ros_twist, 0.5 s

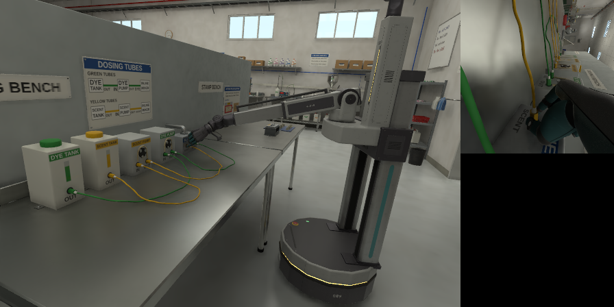R 931 92 56, 76 -13 -64, 17 99 0, 0, tips 21 39 120, 16 62 122, 7 32 70, -8 29 64, -17 31 56. Base. Camera 558 1558 443, 8 -96 -27, -99 -10 6

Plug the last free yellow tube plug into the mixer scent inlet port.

twist: {linear: {x: 0.017, y: -0.006, z: 0.000}, angular: {x: 0.00, y: 0.00, z: 0.03}}
gripper: {position: 0.000}
thumb: {thumb_x: 0.004, thumb_y: 0.003, thumb_z: -0.004}
index: {index_x: 0.000, index_y: 0.000, index_z: 0.000}
middle: {middle_x: 0.000, middle_y: 0.000, middle_z: 0.000}
ring: {ring_x: 0.000, ring_y: 0.000, ring_z: 0.000}
little: {little_x: 0.000, little_y: 0.000, little_z: 0.000}
cmd_vel: {linear: {x: 0.000, y: 0.000}, angular: {z: 0.000}}
